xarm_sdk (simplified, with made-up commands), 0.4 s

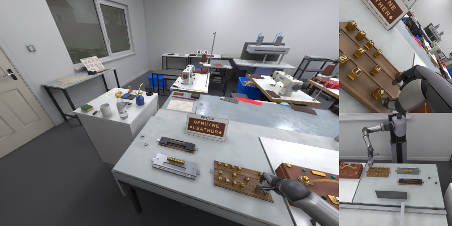R 412 -447 60, 0 0 -100, 92 -40 0, 19, tips 13 17 104, 13 62 106, 5 37 62, -9 34 55. Base. Camera 138 -3 674, 83 0 -57, 0 -100 0
arm.set_servo_cartesian([411.6, -446.8, 60.1, 179.9, 0.1, 66.3])
arm.set_gripper_position(205)
arm.move_thumb(12.6, 17.1, 104.5)
arm.move_index(12.9, 61.6, 105.5)
arm.move_middle(5.1, 36.6, 61.9)
arm.move_ring(-8.6, 33.6, 55.4)
base.move(0.0, 0.0, 0.0)

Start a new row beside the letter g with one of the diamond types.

arm.set_servo_cartesian([414.2, -442.7, 33.5, 180.0, 0.1, 66.2])
arm.set_gripper_position(87)
arm.move_thumb(12.7, 24.4, 104.5)
arm.move_index(13.0, 51.9, 105.6)
arm.move_middle(5.1, 37.0, 61.8)
arm.move_ring(-8.6, 33.7, 54.7)
base.move(0.1, 0.0, 0.0)
